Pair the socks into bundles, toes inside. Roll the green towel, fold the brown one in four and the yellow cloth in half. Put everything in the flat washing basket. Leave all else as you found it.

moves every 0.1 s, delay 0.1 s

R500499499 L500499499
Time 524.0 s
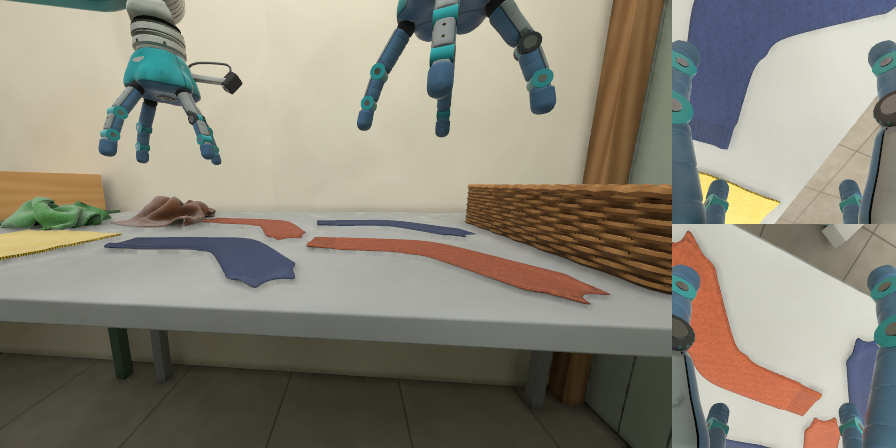C510 R523483309500600500409500540126t500427623i572500623m500572623r428500623e580441266 L440489340500600500591500459126t500573623i573500623m500427623r427500623e380449302 E524510

R500497499 L500497499
R499494499e500501502 L499494499e500498500
R499489499e500501503 L499489499e499494500
R499486499e500497502 L500486499e499490500
R500482498e499492501 L500482499e500486500
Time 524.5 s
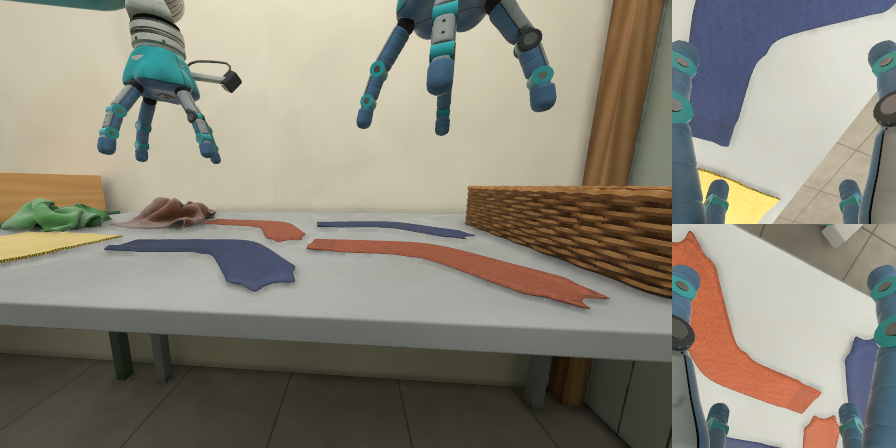C510 R523483309500600500409500540126t500427623i572500623m500572623r428500623e580443267 L440489340500600500591500459126t500573623i573500623m500427623r427500623e380449302 E524510

R500479499e498489500 L500478499e500484500
R500475499e497487500 L500475499e500483500
R499475499e497486500 L499475499e500483500
R499476499e497485499 L499476499501500500500e500482500
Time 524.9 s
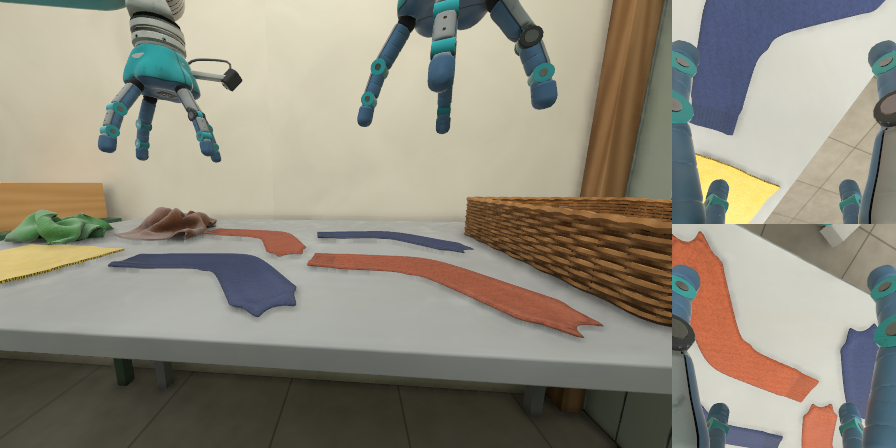C510 R523481309500600500408500540126t500427623i572500623m500572623r428500623e579445267 L440487340500600500591500459126t500573623i573500623m500427623r427500623e380450303 E524510

R500479499e498484499 L500479499e500482500
R500478499e498483499 L500478499e501481500
R500479499e498484499 L500479499e500481500
R500479499e498484499 L500478499e500481500
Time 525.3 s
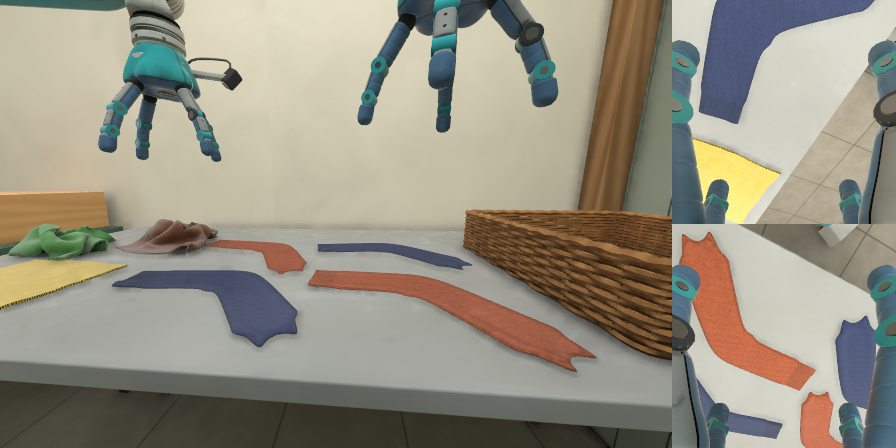C510 R523482309500600500408500540126t500427623i572500623m500572623r428500623e578448266 L440488340500600501591500459126t500573623i573500623m500427623r427500623e381452303 E524510

R500478499e498483499 L499478499e501482500
R500480500e498484499 L500480500e500483500
R499479500e498484500 L500480500e501482500
R499479499e498484500 L500479499e500481500
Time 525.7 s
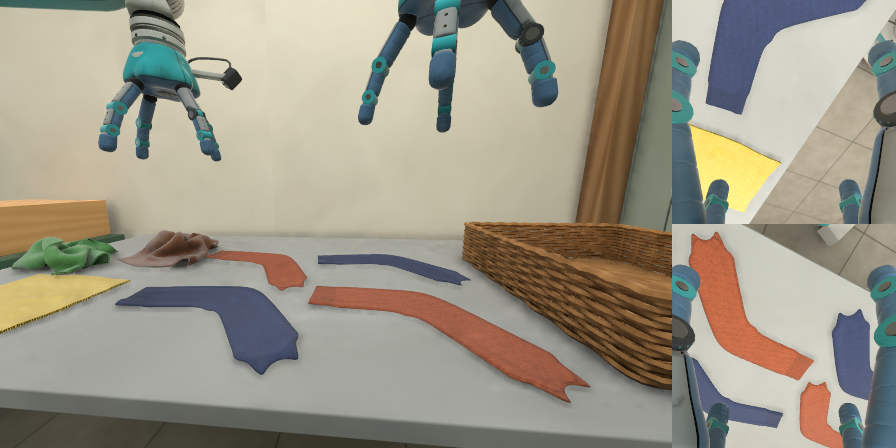C510 R523482309500600500409500540126t500427623i572500623m500572623r428500623e577450266 L440488340500600501591500459126t500573623i573500623m500427623r427500623e381453303 E524510

R500478499e499482499 L500478499e500481500
R500479499e499482499 L500478499e500481500
R500478499e498482499 L499478499e500481500
R500478499e498483500 L499478499e501482500
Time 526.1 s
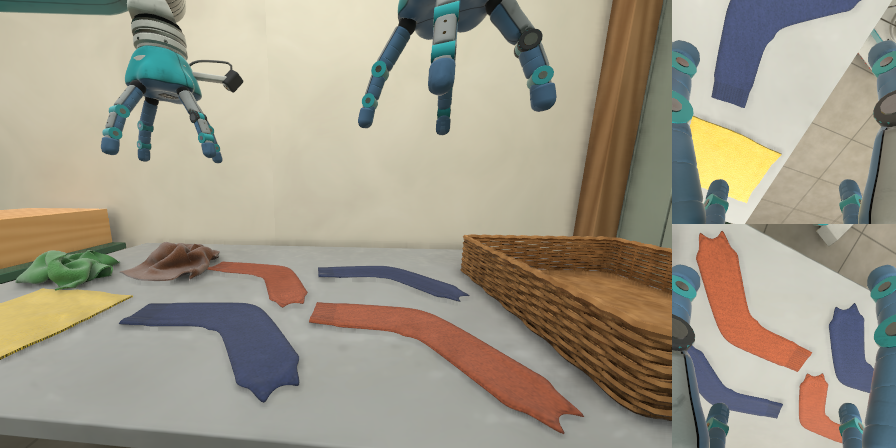C510 R523483309500600500408500540126t500427623i572500623m500572623r428500623e576452266 L441488340500600501591500459126t500573623i573500623m500427623r427500623e381454303 E524510

R499479499e498484500 L500479499e501483501
R499480499e499484500 L500480499e501482501
R500479500e499483500 L500479500499500500500e500481501
R500478499e499482500 L500477500e501480501
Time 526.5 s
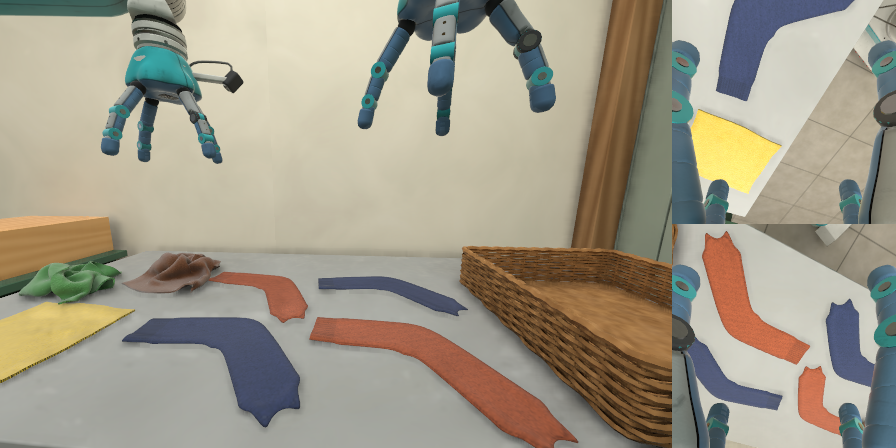C510 R523483310500600500408500540126t500427623i572500623m500572623r428500623e576452266 L441489341500600500591500459126t500573623i573500623m500427623r427500623e381454304 E524510

R500478499e499482500 L500478499e500481500
R500478499e498482500 L499479499e500482500
R499478499e498483500 L499479499e500483500
R499480499e498484501 L500479499e500483501
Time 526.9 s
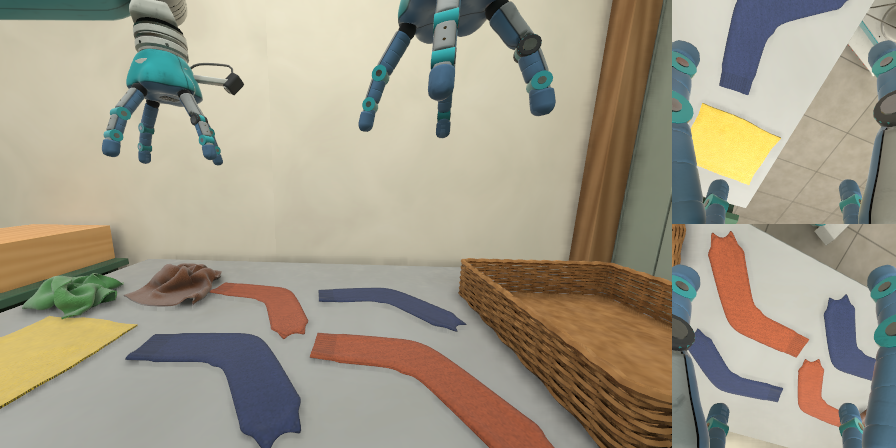C510 R523483310500600500408500540126t500427623i572500623m500572623r428500623e575454266 L441489341500600500591500459126t500573623i573500623m500427623r427500623e382455304 E524510

R500480499e499484501 L500479499e500482501
R500478500e499483501 L500478499e500481501
R500477499e498482501 L500477499e500481501
R500477499e499483501 L499477499e500481501
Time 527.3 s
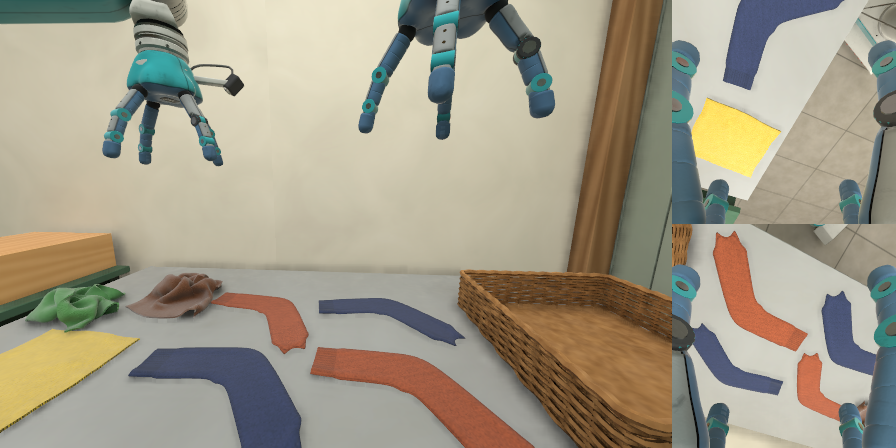C510 R523484310500600500408500540126t500427623i572500623m500572623r428500623e575457266 L441489341500600500591500459126t500573623i573500623m500427623r427500623e382457304 E524510

R500479499e499484501 L499480499e500482501
R499483499e500486501 L500483499e499484501
R499487499e499491501 L500487499e500488501
R500491499e499496501 L500491499e500494501
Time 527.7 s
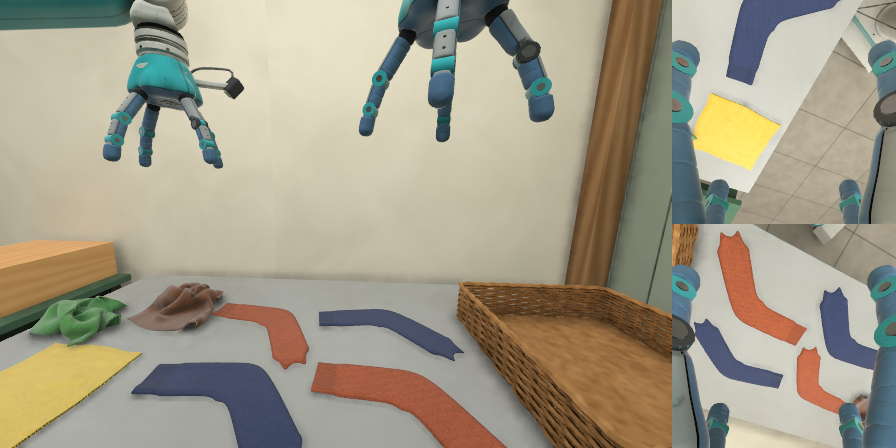C510 R523485310500600500408500540126t500427623i572500623m500572623r428500623e574459267 L441491341500600500591500459126t500573623i573500623m500427623r427500623e382459305 E524510

R500495499e499501501 L500495499
hold
hold
hold
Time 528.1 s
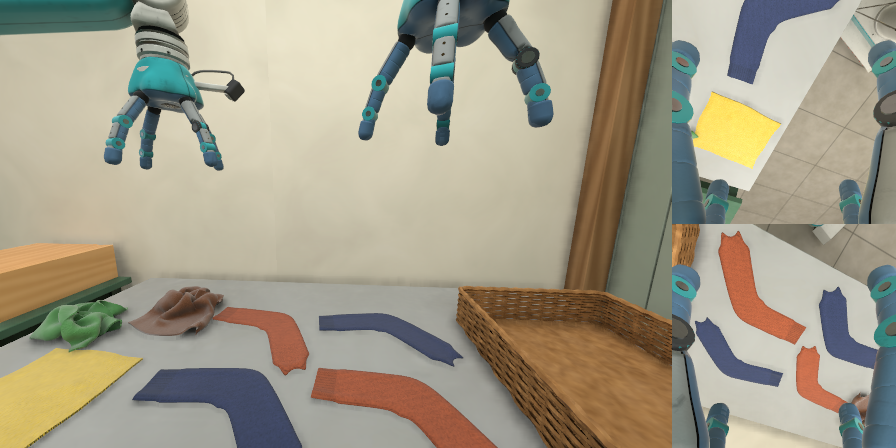C510 R523485310500600500408500540126t500427623i572500623m500572623r428500623e574461267 L441491341500600500591500459126t500573623i573500623m500427623r427500623e382460305 E524510

E500501
E498514
E495542
E491574
E488599
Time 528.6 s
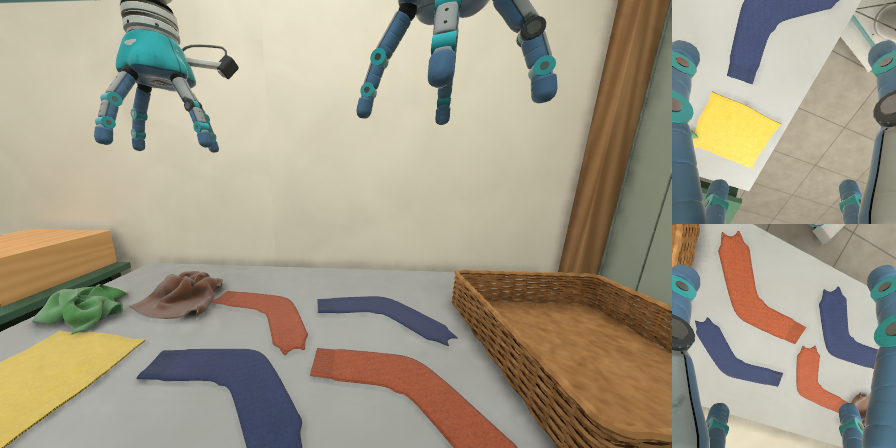C518 R522482310500600500408500539126t500427623i572500623m500572623r428500623e573458268 L439488340500600500592500460126t500573623i573500623m500427623r427500623e380457303 E523518

E487605
E489591
E493560
hold
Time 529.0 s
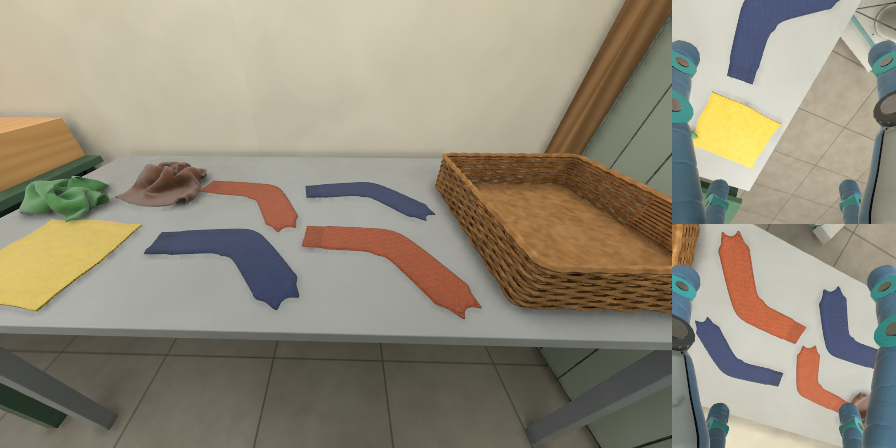C541 R517473313500600500406500534126t500427623i572500623m500572623r428500623e571449274 L433479339500600500594500465126t500573623i573500623m500427623r427500623e377448299 E520541

hold
hold
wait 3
E500501
E500516
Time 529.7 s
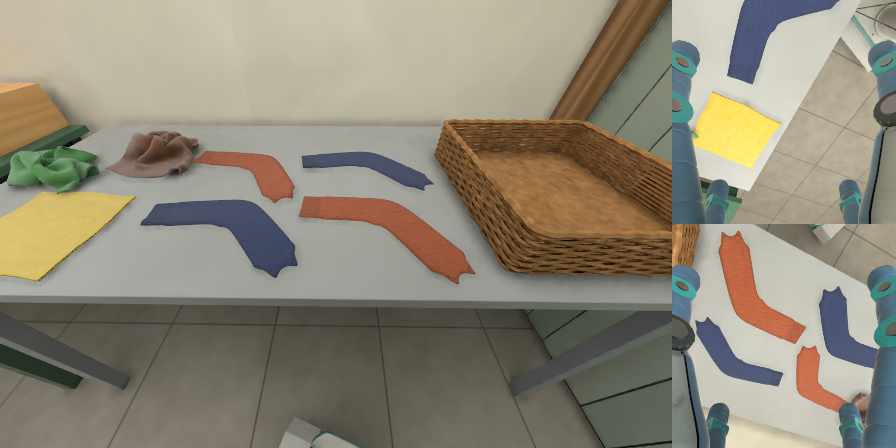C543 R517473314500600500406500533126t500427623i572500623m500572623r428500623e571448275 L433479339500600500594500465126t500573623i573500623m500427623r427500623e377447299 E520543

E500544
E500574
E500590
E500583
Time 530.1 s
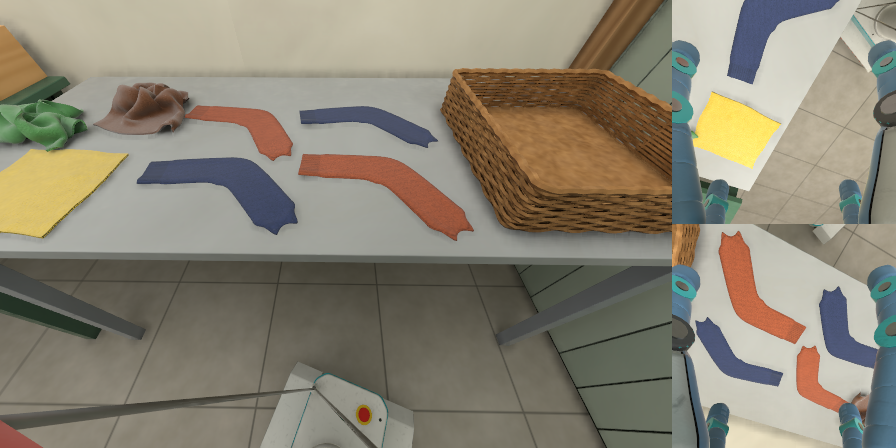C558 R517468317500600500406500533126t500427623i572500623m500572623r428500623e571444278 L433474342500600500594500465126t500573623i573500623m500427623r427500623e376443302 E520557

E500557
hold
hold
hold
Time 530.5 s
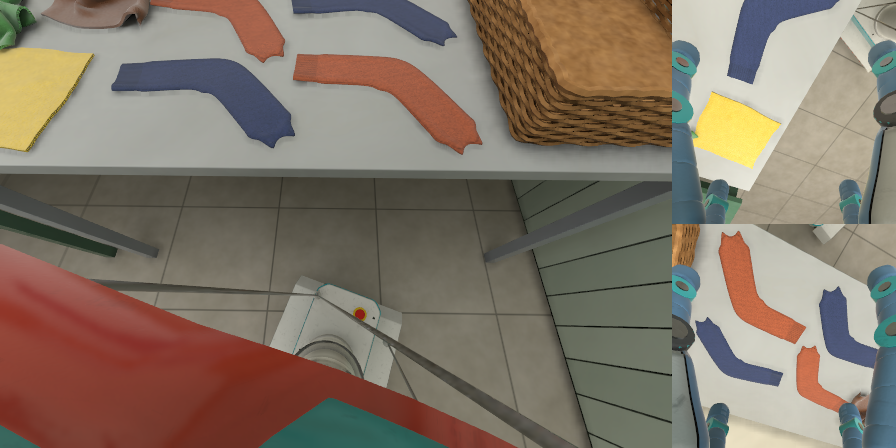C569 R517465320500600500406500533126t500427623i572500623m500572623r428500623e571441281 L433471345500600500594500465126t500573623i573500623m500427623r427500623e376440305 E520568

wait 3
E501499
E516483
E545455
E578422
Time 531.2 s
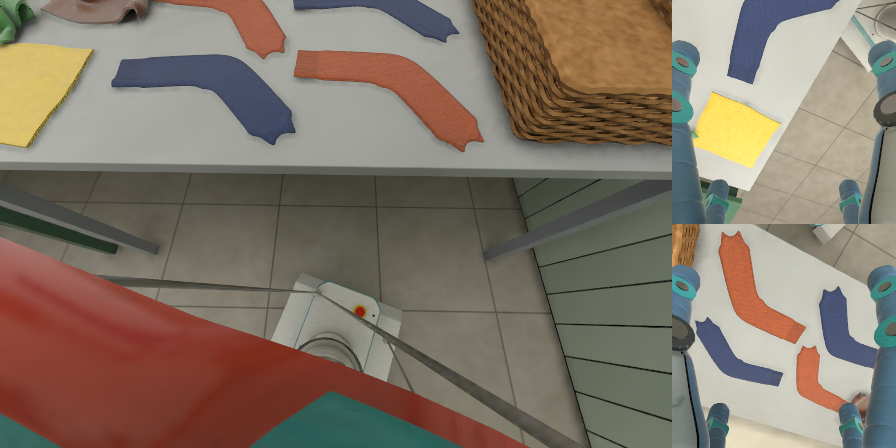C567 R520466319500600500407500536126t500427623i572500623m500572623r428500623e572441278 L436472347500600500593500462126t500573623i573500623m500427623r427500623e379440309 E522567

E601399
E607393
E592408
E560440
